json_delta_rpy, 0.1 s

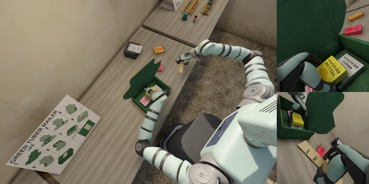R 494 -299 142, 0 0 -100, 86 50 0, 14, tips 14 21 90, 15 57 91, 5 38 53. L 525 -5 59, 0 -20 -98, -100 1 0, 56, tips 13 -5 105, 17 -74 106, 4 -74 105. Base. Camera 309 301 937, 30 -26 -92, -72 -69 -4

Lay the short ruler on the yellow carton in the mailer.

{"right": {"grip": 0.00}, "left": {"position": {"x": -0.1, "y": 0.0, "z": -3.7}, "grip": 0.51}}
